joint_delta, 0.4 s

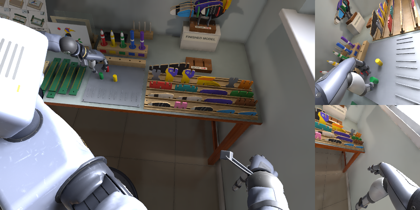R joints 2 127 -25 123 87 -20 39, 436 -427 995, 0 0 -100, 100 0 0, 96, tips 15 -12 123, 21 106 124, 4 106 125, -13 107 122, -28 104 102. L joints 33 88 -58 122 51 -39 40, 440 366 849, -1 0 -100, -98 18 1, 26, tips 15 -26 124, 24 -67 125, 6 -67 125, -10 -40 66, -21 -39 60. Torso joints 672. Base. Camera 79 -320 1649, 44 34 -83, 69 -72 6

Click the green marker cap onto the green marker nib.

R500500499500500500500500 L474478483477442531525496t500497500i500503500m500504500r500501499l500500500 B500500500
